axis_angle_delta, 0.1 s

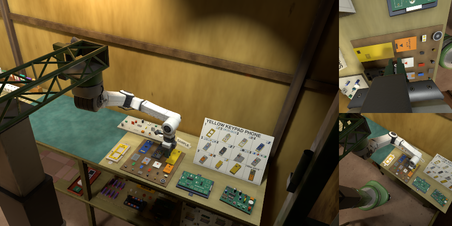R 612 -306 939, 0 0 -100, -100 -5 0, 11. Base. Camera -507 -770 2084, 76 32 -57, 43 -90 7

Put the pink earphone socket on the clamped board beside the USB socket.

position: -2.4 -5.1 0.0; rotation: -0.97 -0.11 -0.23 0.2; gripper: 0.8
base: 0.0 0.0 0.0
